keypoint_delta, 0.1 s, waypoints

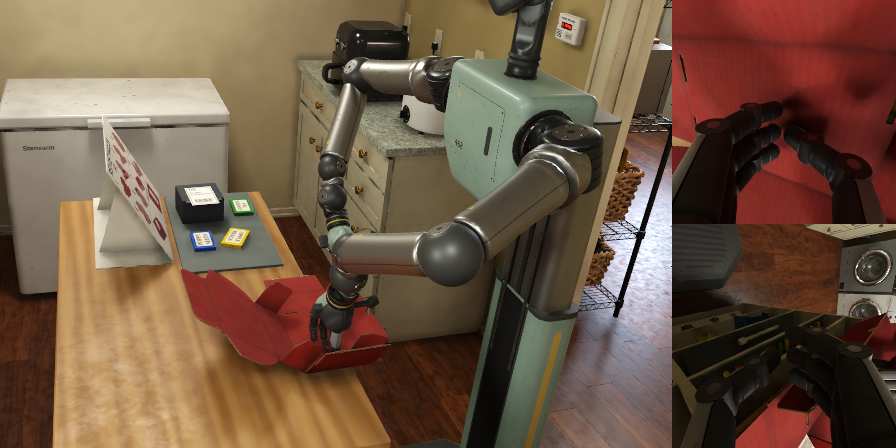R 117 937 1543, 26 66 -70, 22 -75 -63, 4, tips 0 -12 145, 23 10 147, 0 10 147, -23 10 146. L 58 939 1304, -13 93 35, 30 37 -88, 2, tips 0 9 143, 23 -10 147, 0 -10 146, -23 -10 146. Base. Camera 1821, 4 45 89, 100 -9 0

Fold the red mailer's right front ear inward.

R454475467494516517497512508t500500500i500500501m500501500r500502501 L502512498507510478492491523t500527507i500499500m500499500r500500501 B500500500
